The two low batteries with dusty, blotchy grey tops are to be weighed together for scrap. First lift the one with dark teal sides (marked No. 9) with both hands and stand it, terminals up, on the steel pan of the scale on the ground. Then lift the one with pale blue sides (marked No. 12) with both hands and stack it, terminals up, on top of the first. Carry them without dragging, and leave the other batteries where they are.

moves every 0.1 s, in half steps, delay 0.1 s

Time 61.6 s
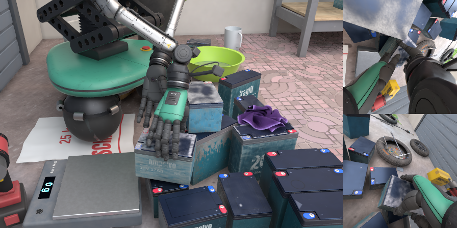C530 R507619420511599502461506408093t507512626i530618618m507621623r489625614l463622587e445522467 L487593428463490408487402516041t556396575i523347582m512333580r480349590l460377585e514516537

R501464513496518502500 L480452483478506499500m502500499
R497466515497522500500 L478452487478508499500
R493468517497524500500e494502508 L472454488478512499500
R490470518497526500500e492502504 L468456490478514499500
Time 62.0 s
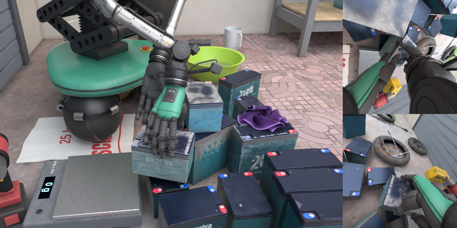C530 R505617420512599503457507410093t506512626i530618618m507621623r489625614l463622587e443522467 L485591429459490409487402517041t556396575i523347582m512333580r480349590l460377585e516517539

R486470517496528499500e492502504 L465456490478516499500
R485472518497530500500e494500505 L464460492480516501500i504510515
R485472518497530500500e495500504 L461460492480516501500
R485472518497530500500e495502504 L460462494478516499500
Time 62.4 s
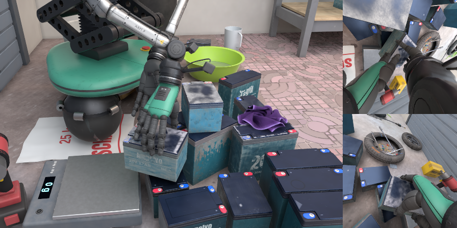C530 R500616421513599502447508416093t506512626i530618619m507621623r489625613l463622587e438522466 L481590431449492414487402517041t556396575i523347582m512333580r480349590l460377585e520516539

R485472518497530500500e494502505 L460464494480518501500
R485474518497530500500e495500504 L460464494480518501500
R485474518497530500500e497500505 L459466496479518502500e503484471
R485474518497530500500e497500505 L458466497479518502500
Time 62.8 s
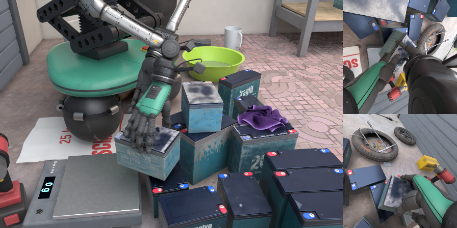C530 R494616422515599500438510422093t506512626i530618619m507621623r489625614l463622587e434522465 L476589435440494420487402517041t556396575i523347582m512333580r479349589l460377585e524514538

R487474518497528500500 L457466495480518503500
R490472518497528500500 L461466492479516505500
R496472517497524500500 L464468492481514506500
R501474516499522502500 L466468489481512506500e487494481
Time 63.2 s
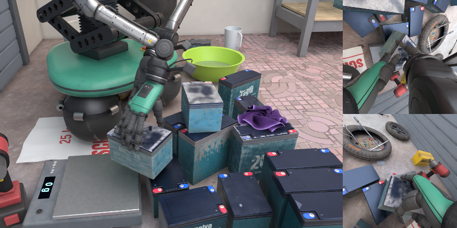C530 R489616423516599499430511430093t505512626i531618619m507621623r489625613l463622587e430522466 L471589438432495426487403518041t556396575i523347583m512333580r479349589l460377585e527512535

R508474513 L472470485e483500486
Le482500487
hold
hold
